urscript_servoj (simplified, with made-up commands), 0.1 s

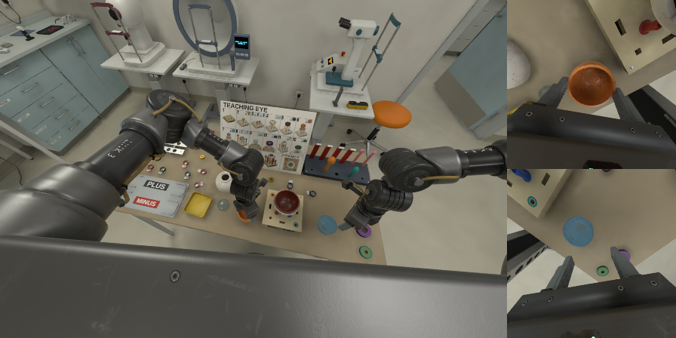R joints 89 49 -123 137 -65 -25 124, 320 -315 982, 0 0 -100, 75 -66 0, 68. L joints 79 1 -119 109 -65 -20 140, 352 48 915, 0 0 -100, -84 -55 0, 82. Torso joints 898. Base. Camera 120 5 1581, 54 4 -84, 7 -100 0
right: servoj([1.5501, 0.8626, -2.1542, 2.3903, -1.1417, -0.4369, 2.1611])
right: rq_move(98)
left: servoj([1.3865, 0.0202, -2.0852, 1.9078, -1.1350, -0.3406, 2.4412])
left: rq_move(64)
set_torso([0.898])
set_base([0.000, 0.000, 0.0000])

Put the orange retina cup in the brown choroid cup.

right: servoj([1.5511, 0.8646, -2.1543, 2.3922, -1.1420, -0.4371, 2.1608])
left: servoj([1.4670, -0.0023, -2.0412, 1.9703, -1.1731, -0.2750, 2.5237])
left: rq_move(74)
set_base([0.000, 0.000, -0.0001])
